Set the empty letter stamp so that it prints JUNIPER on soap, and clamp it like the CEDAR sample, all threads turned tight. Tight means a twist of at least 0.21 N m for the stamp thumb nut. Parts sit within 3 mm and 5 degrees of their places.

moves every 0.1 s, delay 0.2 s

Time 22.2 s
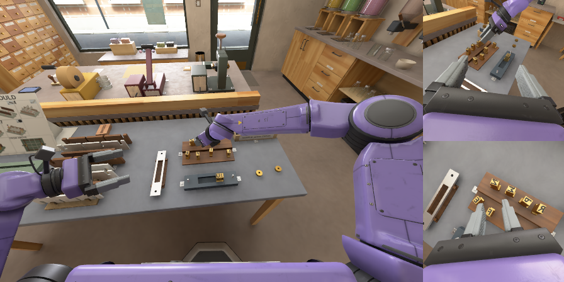C549 R484624360459579545574500567033e576548301 L433595308581530551552503415094e384618206

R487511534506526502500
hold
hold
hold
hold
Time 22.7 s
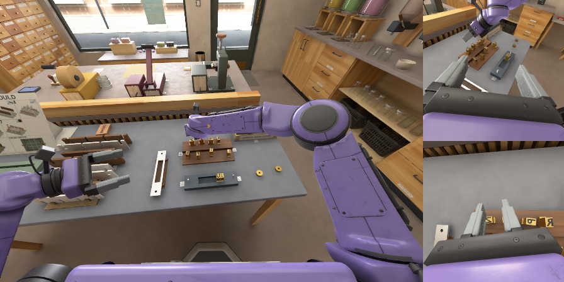C549 R477628378482574565597500526033e554553304 L433595308581530551552503415094e385618206

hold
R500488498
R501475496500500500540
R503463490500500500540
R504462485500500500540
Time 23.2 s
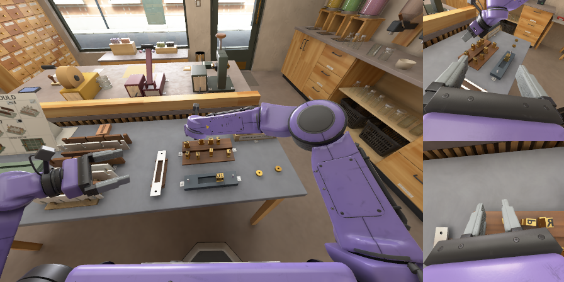C549 R477627378483573566597500525033e553552304 L433595308581530551552503415094e384618206

R503472487500500500528
hold
R501496498
hold
hold
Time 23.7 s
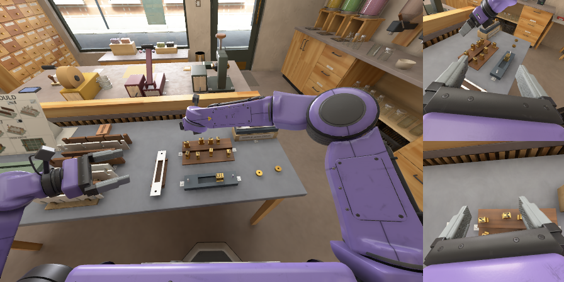C549 R478615374483573566597500525094e557545302 L433595308581530551552503415094e384618207

hold
hold
hold
hold
R485518500500501500460
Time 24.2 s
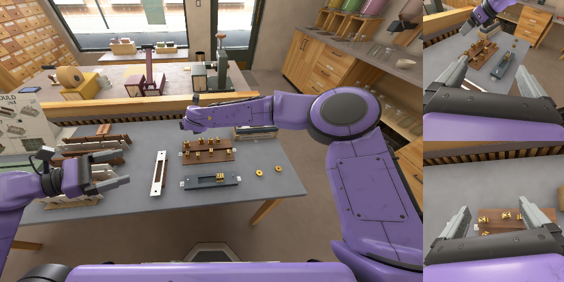C549 R478615374483573566597500525094e557544301 L433595308581530551552503415094e384618206

R471536499500502500460
R462552498500503499460
R464553498500503500479
R476538498
R488520498
hold
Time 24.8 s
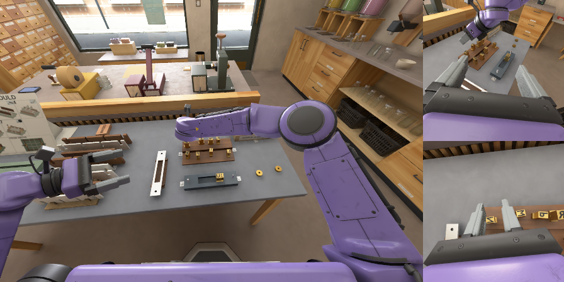C549 R468628374485573566598499522033e545554304 L433595308581530551552503415094e384618206

hold
hold
hold
R500510501500499499500
R501518501
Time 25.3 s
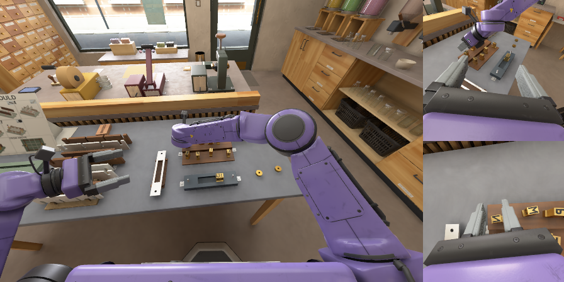C549 R465633374485573567598500521033e541557304 L433595308581530551552503415094e384618206

R501523500
R500519500
R500512500
R500506500
hold
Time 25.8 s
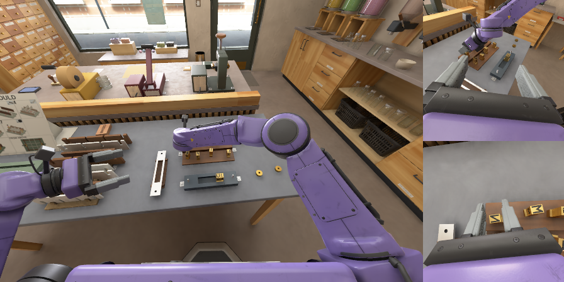C549 R465639374485573567598499522033e540561304 L433595308581530551552503415094e384618206

hold
R500500500500500500467
hold
hold
hold
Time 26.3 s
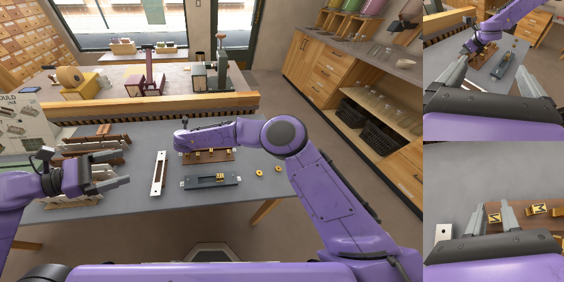C549 R465641374485573567597499522021e540562305 L433595308581530551552503415094e384618206

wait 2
R501483498500498500500
R503468494500495500500
R510461484500486500500
R517467471499476500500
R524483459499466500500e566474498
R527496451499459500500e571482495
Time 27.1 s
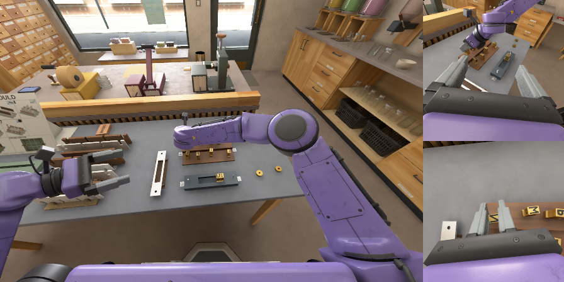C549 R466634372482573566596499528021e545556304 L433595308581530551552503415094e385618206

R528506446499456501500e569490492
R528510445499456501500e560491489
R526510449499460501500e545489487
R523508456500466500500e530486486
R521507462500470500500e530496489
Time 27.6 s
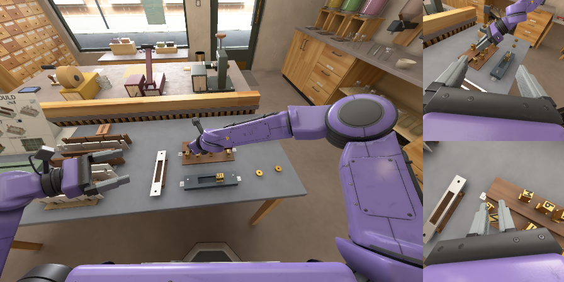C549 R476631353451574546568499573021e571548302 L433595308581530551552503415094e384618206

R520507464500471500500e544522493
R521508462500470501500e558548494
R524509460499469501500e558560492
R529513459499468501500
R530517460499468501500
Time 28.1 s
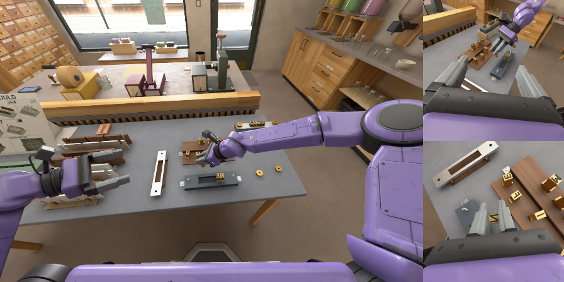C549 R485634337436574520529499596021e588551298 L433595308581530551552503415094e385618206

R523515470500476501500
hold
R505504493
R501502498
hold
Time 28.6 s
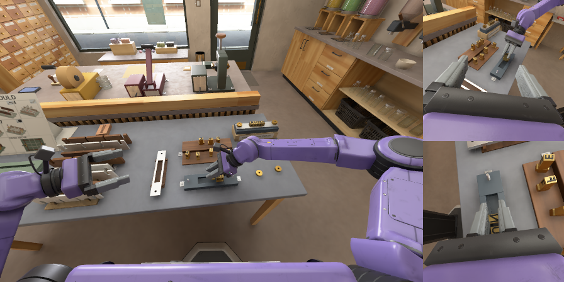C549 R495639323432573495492499600021e604569293 L433595308581530551552503415094e384618206

hold
R502501500
R504502500499499500500
R504504500
R503505500
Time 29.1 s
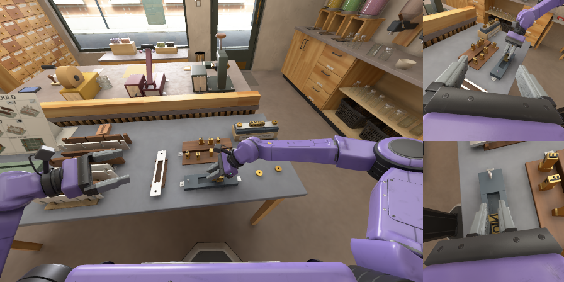C549 R495640322432573494490500600021e604569293 L433595308581530551552503415094e384618206

R501506501
R500506501
R500508501
R500510500
R501509500
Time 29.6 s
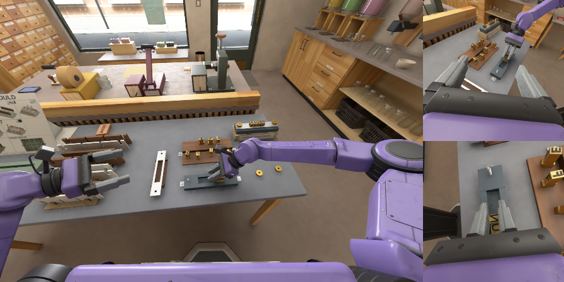C549 R496642323432573492490501599021e604571293 L433595308581530551552503415094e384618206

hold
hold
hold
R500501499500500500512
hold
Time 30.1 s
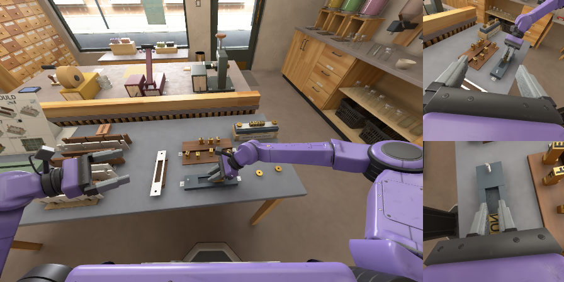C549 R496645323432573493490501599021e604572294 L433595308581530551552503415094e384618206

hold
R500500500
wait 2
R500481503500500498500
R500464508501500495500
R501455520502501489500
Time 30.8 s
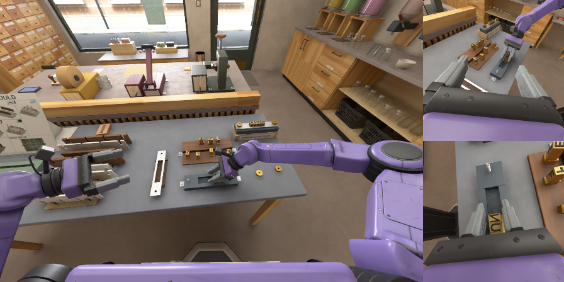C549 R496645323432573492490501599033e604572294 L433595308581530551552503415094e384618206

R502460531502501482500
R503477546502502474500
R504493557503502468500
R504508564503502465500
R505516565504502464500
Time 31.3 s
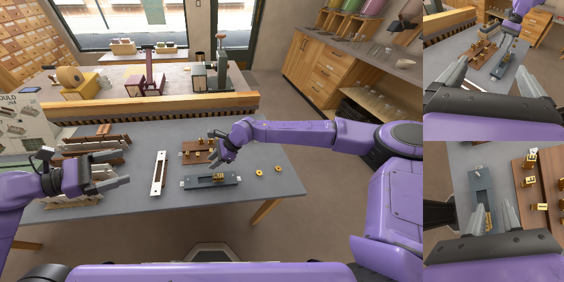C549 R497631334450586495491501600033e597560296 L433595308581530551552503415094e384618207

R505522560504502466500
R505525552503501470500
R503520534502501480500
R502511518
hold
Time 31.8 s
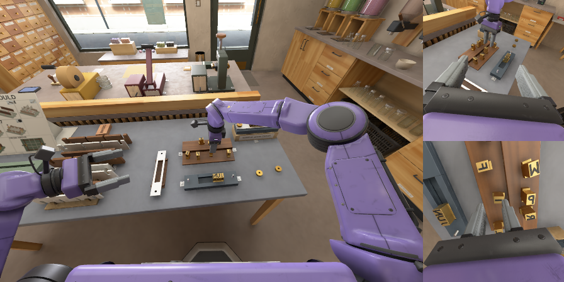C549 R500638358495600499494501600033e564555305 L433595308581530551552503415094e384618206

hold
hold
hold
R500502498501506500500
R500505496501512500500
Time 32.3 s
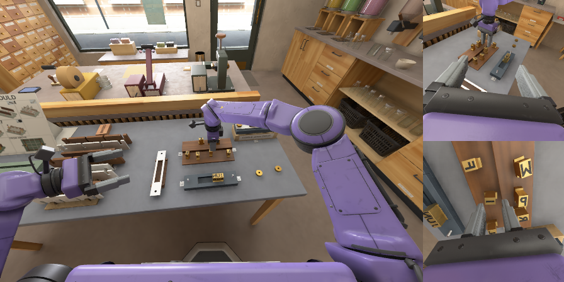C549 R500640361500600500494500600033e556557306 L433595308581530551552503415094e384618207

R501513495501514500500e500500500
R501520495500511500500
R500523497
R500521499
R500514500
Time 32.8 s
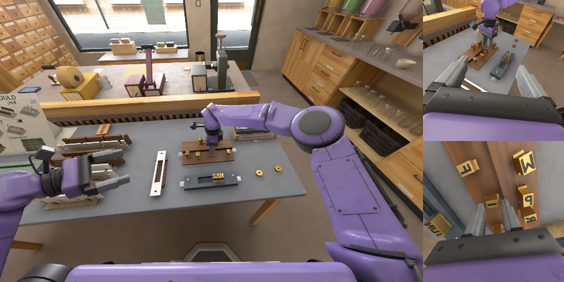C549 R500644360500600500508500600033e557557306 L433595308581530551552503415094e384618207

hold
hold
hold
R500500500500500500467
hold
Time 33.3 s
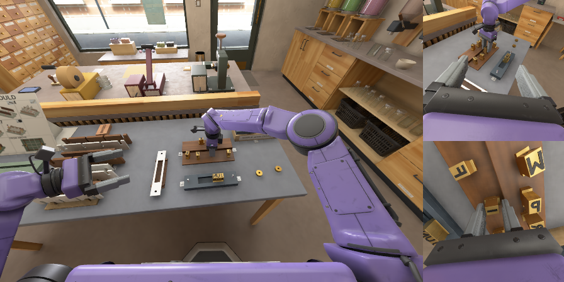C549 R500649359500600500509500600033e556560307 L433595308581530551552503415094e384618206

R500500500
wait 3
R499487496500508500500
R499475492500517500500
R498469487501529500500
R497473483500537500500
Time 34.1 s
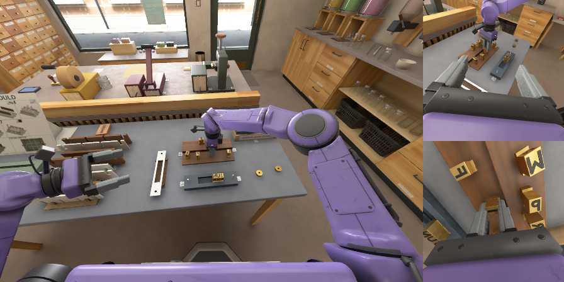C549 R500648359500600500513500599021e556560307 L433595308581530551552503415094e384618206

R497480481500542500500
R496483481500543500500
R497484481500544500500e503480492
R497484481500544500500e502480492
R497484481500544500500e502480491
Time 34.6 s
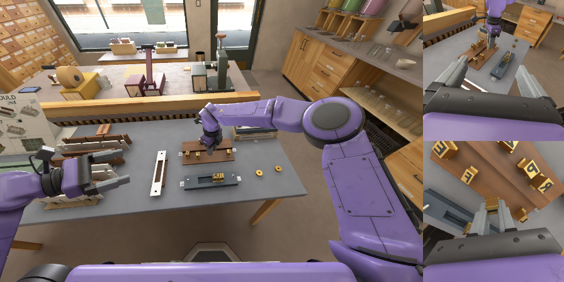C549 R498638352501600501562499578021e559551304 L433595308581530551552503415094e384618206

R497484480500544500500e502481491
R496484480500544500500e501482491
R496485480500544500500e501482490
R496486481500544500500e500483490
R497487481500544500500e500483490
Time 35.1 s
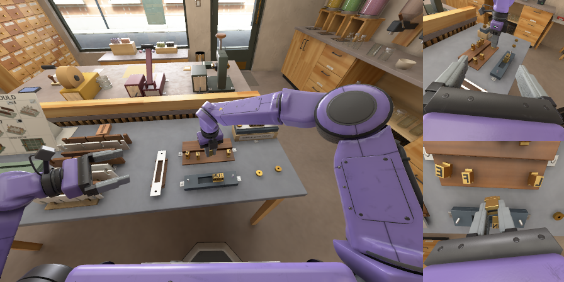C549 R497631344501600501597499526021e560543301 L433595308581530551552503415094e384618206

R497488481500544501500e500484490
R497490480500544501500e499484490
R497491480500544500500
R497493481499544500500
R497496481499544500500
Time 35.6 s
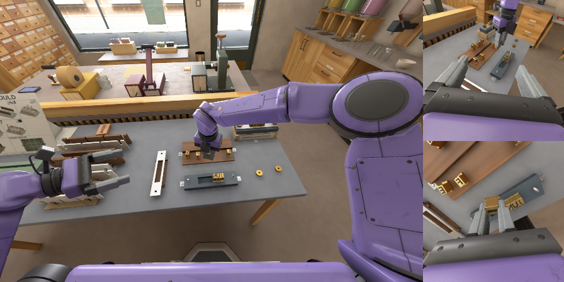C549 R495626336500600501593500464021e560536296 L433595308581530550552503415094e384618206

R497500481500544500500
R498505481500544500500
R499511481500544500500e491491492
R499522482500542500500
R499533483500539500500
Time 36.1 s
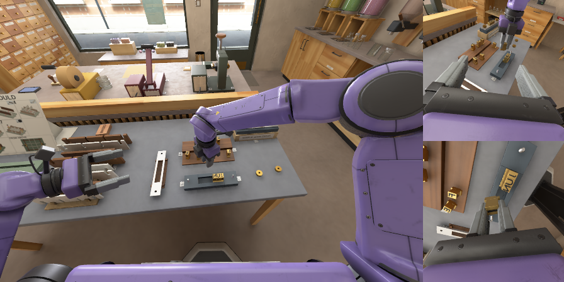C549 R494626328500600500554500416021e558531293 L433595308581530551552503415094e384618206

R501542487500529500500
R502544492500519500500
R502533496
hold
hold
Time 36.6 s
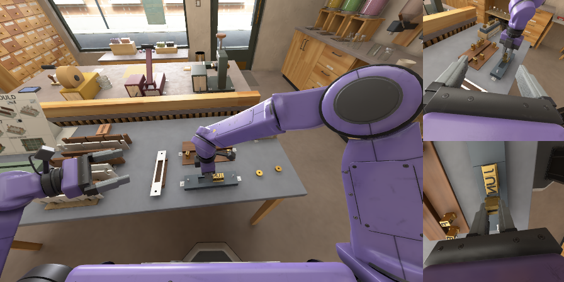C549 R494641323501600500512500401021e553532293 L433595308581530551552503415094e384618206

hold
R500499499500500500500
hold
R502500500
R504502500500501501500
R506503500
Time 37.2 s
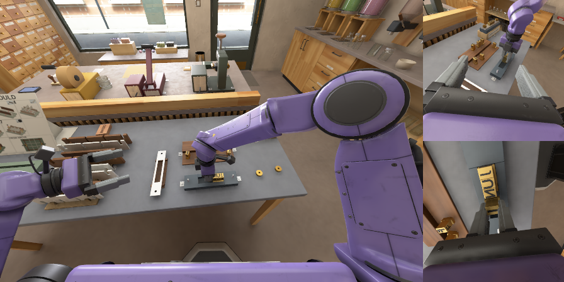C549 R494643322500600500510500401021e551534294 L433595308581530551552503415094e384618206

R504505500
R502505501
R501506501
R500507501
R500510500
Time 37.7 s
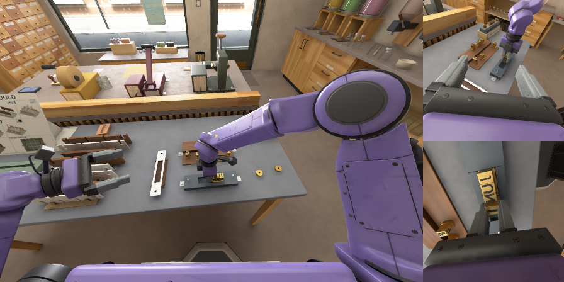C549 R496645322500600500509500400021e552534295 L433595308581530551552503415094e384618206

R500509500
R500506500
hold
hold
R500501500500500500512
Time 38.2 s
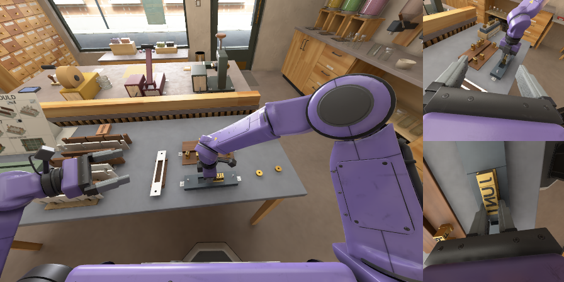C549 R496648322500600500509500400021e551536296 L433595308581530551552503415094e384618206

hold
hold
hold
hold
hold
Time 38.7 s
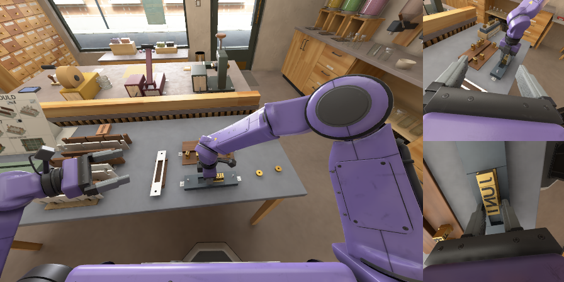C549 R496649323500600500509500400033e551536296 L433595308581530551552503415094e384618206

R504480500500497499500 L507507522498494502460
R509461501501492497500 L514514544496488505460
R522453505502480494500e518472481 L524519561494484507460
R534459508503470490500 L530520563494482507473
R543472509504462488500 L537520558494482507500
R544481510505460487500 L542519550494482506500
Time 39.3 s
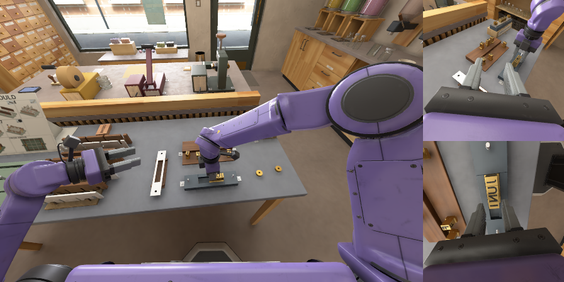C549 R500638323504600502522501402033e555531293 L438600322572537558562502421029e378614214

R538488509505465489500 L539516538495484505500
R531492508505472492500 L531513526496486504500
R524494507505478494500 L524511517497489503500e499396550
R521495506505481495500 L523511512497491503500
R521495506505480495500 L528512510496491503500
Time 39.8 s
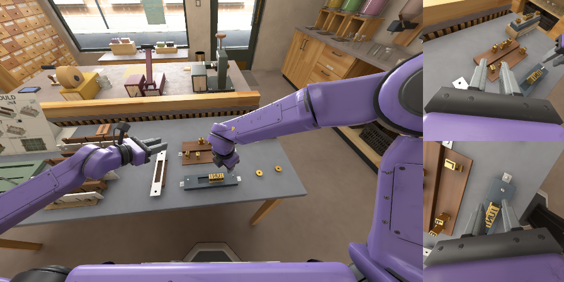C549 R515631327515598513566500425033e562524286 L452607340554548569578502438027e364584240

R528493508508473494500 L537516511494488503500
R536491512510465494500e523485475 L545520514492483503500
R542489513513459494500 L550523524491480503500
R544488513514457495500 L552524533490478503500
R543487512515456496500 L551524541489478503500
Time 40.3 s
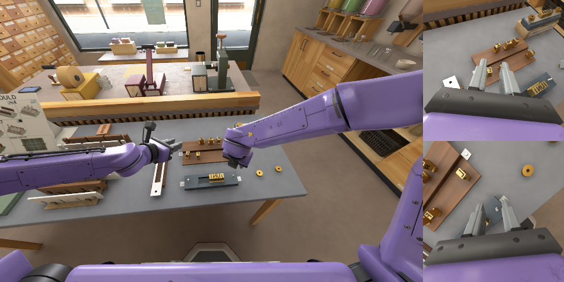C549 R527628331514594530589500455033e568519280 L466614345539556573588502452027e373554264

R541488512515456498500 L549524544489478502500
R539488511514456500500 L548524545489478502500
R536489509513458502500e551506463 L545524543489479502500
R531490506511463503500e530501468 L538523535491482501500
R527492505510468504500e490486479 L530522527493486500500
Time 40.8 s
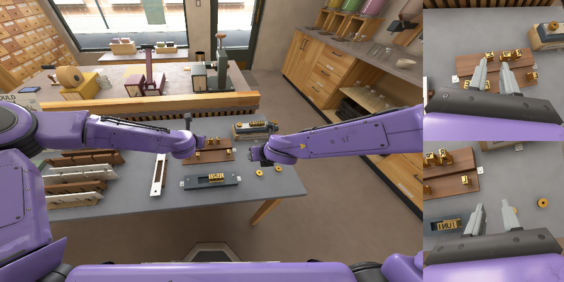C549 R544623336491585551598500517033e587516266 L486624362514568572598500481027e406546294

R522491506510473504500e464479491 L521521521495489500500
R516492504507480503500e463483499 L512516516496492500500
hold
R504497501501495501500
hold
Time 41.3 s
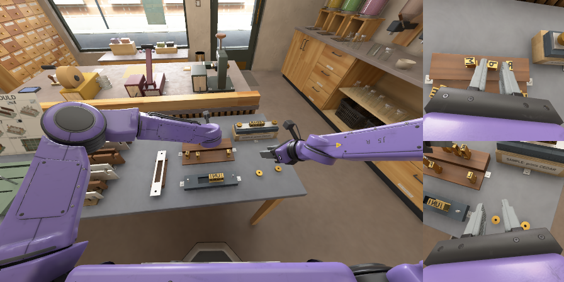C549 R555619338465577553583500556033e586512257 L498633372501575566600500499027e429554304

L500499500
hold
R498500500 L498503501
L498513503
L498523503
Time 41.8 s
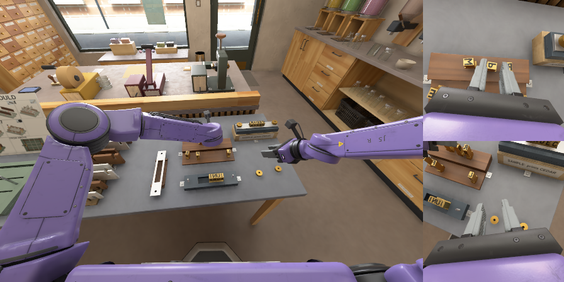C549 R555619338463577552582500558033e583511258 L498633373500575566600500500027e430554305

L498527502
L499524501
R500500500 L499515500
hold
hold
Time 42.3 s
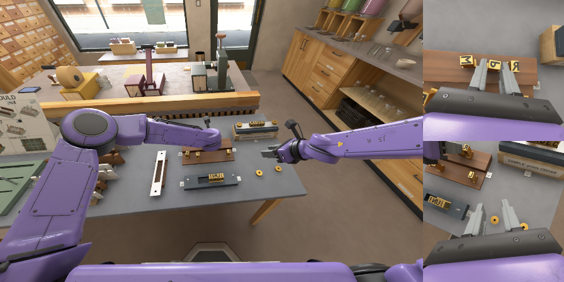C549 R555619338463577552582500558033e583511258 L497642374500575566600500500027e431559306

hold
L500500500500499500473
hold
hold
hold
hold
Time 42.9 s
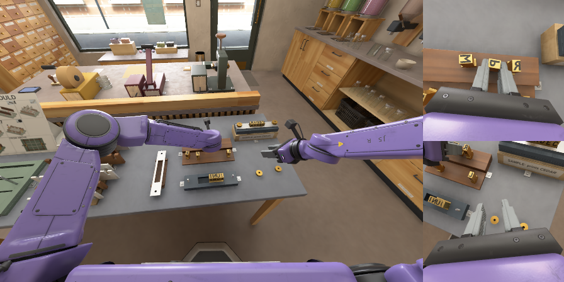C549 R555619338463577552582500558033e583511258 L497642374500575566600500501021e431560306

hold
L500485496500504499500
L499470491500509500500
L497463479500520500500
L495467465500530500500e451472481
L494475454500538500500e442479477
L494479450500542500500e441484473
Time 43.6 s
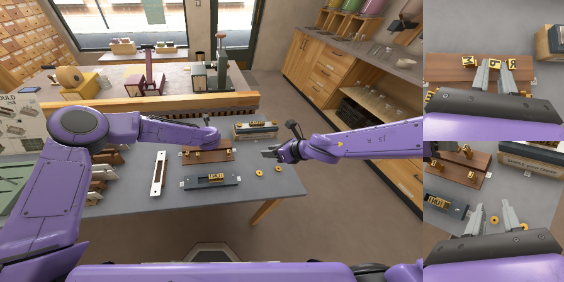C549 R555619338463577552582500558033e583511258 L497636371505575565600500492021e426555304

L494483448500543500500e444489471
L494484447500543500500
L493486446499543500500
L493488445499544500500
L493495446500544499500
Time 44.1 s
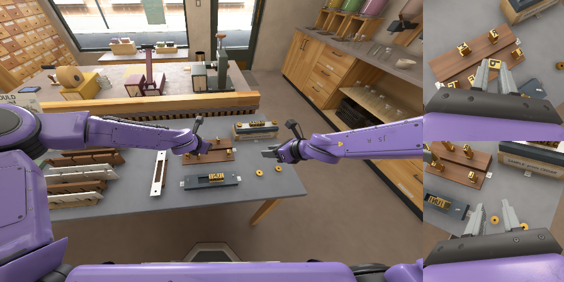C549 R555619338463577552582500558033e583511258 L495627352540575552579501439021e403548294

L494504447500543499500
L494520453500538499500
L496534461500532499500
L498544473500522499500
L500546483500513500500
